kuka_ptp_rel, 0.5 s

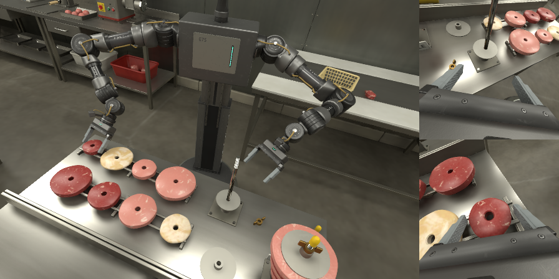R joints 71 69 -122 113 6 -60 -67, 507 -485 49, 70 -30 -65, -39 -92 0, 103. L joints 45 62 -56 113 -40 -11 -107, 550 269 148, 52 -56 -64, -73 -68 0, 110. Torso joints 856. Base. Camera 1206 141 841, -75 -8 -66, -19 98 9

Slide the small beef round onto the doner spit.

R: PTP_REL {A1 -0.62, A2 -0.35, A3 -0.33, A4 -0.65, A5 1.72, A6 0.23, A7 -0.81}
R: GRIP(93.8)
L: PTP_REL {A1 -0.07, A2 0.08, A3 0.01, A4 0.04, A5 0.05, A6 0.03, A7 -0.02}
